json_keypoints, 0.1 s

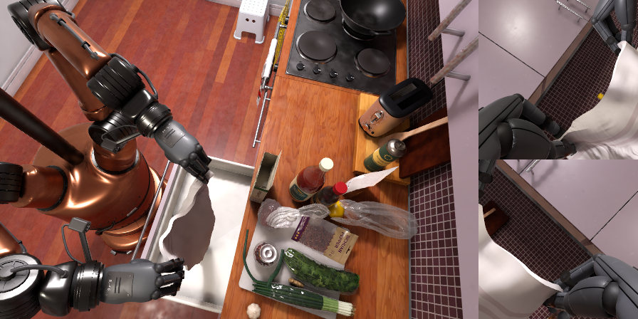R 512 193 1343, 20 53 -82, 50 67 56, 0, tips 13 40 104, 23 41 105, 4 39 106, -11 38 102. L 396 305 1359, 54 24 -81, -79 -19 -59, 0, tips 12 -33 105, 14 -46 106, 5 -38 53, -9 -36 47. Camera 549 261 1833, -29 24 -93, 52 85 6
{"right": {"points": [488.1, 128.7, 1441.1, 507.5, 186.1, 1337.0, 517.4, 199.4, 1348.1], "thumb": [13.2, 40.4, 104.3], "index": [22.7, 40.7, 105.1], "middle": [4.1, 39.1, 105.6], "ring": [-10.6, 37.7, 102.3]}, "left": {"points": [331.1, 276.0, 1455.5, 388.4, 302.7, 1353.0, 404.1, 306.6, 1364.7], "thumb": [11.8, -32.8, 105.0], "index": [13.5, -45.7, 106.2], "middle": [5.2, -38.1, 52.7], "ring": [-8.5, -35.9, 46.7]}}

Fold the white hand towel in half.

{"right": {"points": [488.9, 133.6, 1448.7, 518.8, 191.1, 1347.2, 528.1, 204.0, 1359.2], "thumb": [14.4, 58.4, 96.3], "index": [16.6, 30.5, 100.1], "middle": [4.1, 33.6, 102.8]}, "left": {"points": [338.9, 275.6, 1448.9, 396.5, 309.7, 1348.8, 410.8, 316.2, 1361.2], "thumb": [14.6, -52.0, 97.3], "index": [17.5, -25.0, 97.2], "ring": [-8.5, -36.0, 46.6]}}
